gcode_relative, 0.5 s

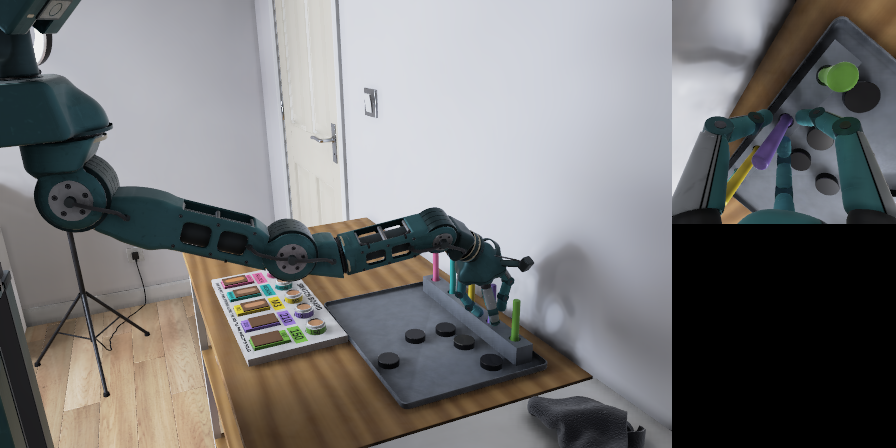R 786 -74 66, 29 3 -96, -95 -11 -29, 33, tips 0 -25 152, 21 12 152, -22 13 152. Base. Camera 170 -941 618, 31 89 -32, 94 -34 -6

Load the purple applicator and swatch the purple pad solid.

G91 G1 X0.0 Y0.0 Z0.0 A0.0 B0.0 C0.0 S17.1
M100 (thumb) 0.0 7.5 0.0
M100 (index) -4.7 -2.6 0.1
M100 (middle) 3.3 -2.3 0.0
